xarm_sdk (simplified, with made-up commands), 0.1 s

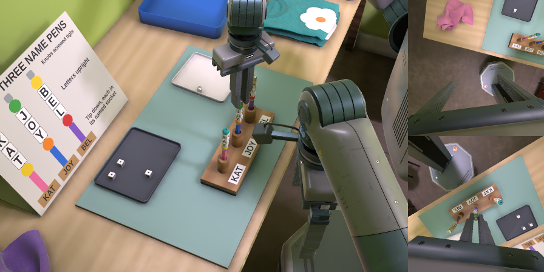R 458 -93 196, 0 0 -100, 87 49 0, 14. L 363 300 332, 0 0 -100, 0 -100 0, 128. Base. Camera 513 771 1098, 2 -64 -77, -100 -3 0
right.set_servo_cartesian([458.1, -92.6, 196.3, -180.0, -0.2, 119.5])
right.set_gripper_position(90)
left.set_servo_cartesian([363.4, 299.8, 331.9, 179.9, 0.1, 0.1])
left.set_gripper_position(850)
base.move(0.0, 0.0, 0.0)

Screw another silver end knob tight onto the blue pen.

right.set_servo_cartesian([458.2, -93.0, 196.7, -179.9, -0.2, 107.7])
right.set_gripper_position(70)
left.set_servo_cartesian([363.4, 299.9, 331.9, 179.9, 0.2, 0.1])
base.move(0.0, 0.1, 0.0)
